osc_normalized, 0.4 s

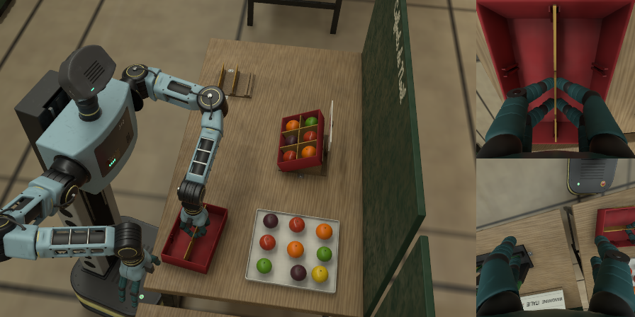R 387 -352 238, 0 0 -100, 0 100 0, 112, tips 19 -66 131, 19 66 131, -19 66 131, -19 -66 131. L 405 -58 53, 0 0 -100, 100 8 0, 0, tips 19 6 131, 19 -7 130, -19 -7 130, -19 7 131. Base. Camera 859 -834 1581, -23 57 -79, 92 38 1

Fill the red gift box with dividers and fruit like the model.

[0.000, 0.000, 0.000, 0.000, 0.000, 0.000, -1.00, 0.000, 0.000, 0.000, 0.000, 0.000, 0.000, 0.000, 0.000, 0.000, 0.000, 0.000, 0.000, 0.000, -0.003, -0.015, 0.000, 0.000, 0.000, 1.00, 0.000, 0.077, 0.033, 0.000, -0.124, 0.064, 0.000, -0.122, 0.062, 0.000, 0.107, 0.050, 0.000, 0.000, 0.000]
